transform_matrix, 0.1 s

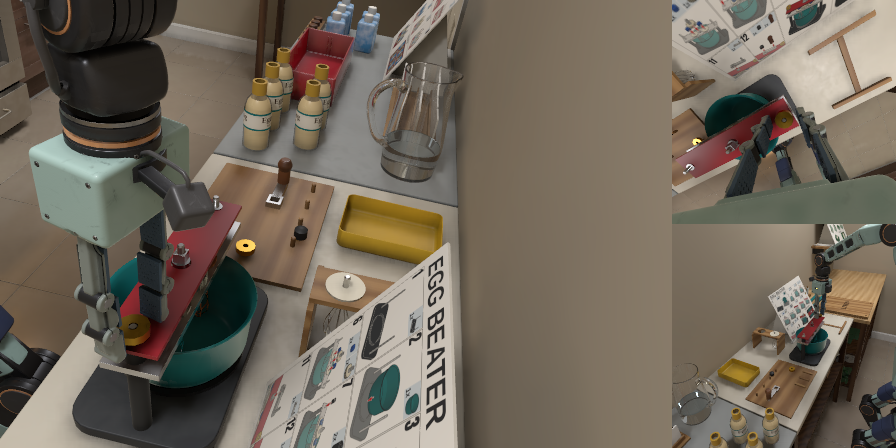R 498 -131 999, 0 -1 -100, -27 -96 1, 44. Base. Camera 672 -449 1380, -3 81 -59, 98 15 15
matrix: 0.963 -0.271 0.004 0.498 -0.271 -0.963 -0.007 -0.131 0.006 0.005 -1.000 0.999; gripper: 0.044
base: 0.000 0.000 0.000

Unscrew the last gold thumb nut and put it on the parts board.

gripper: 0.004
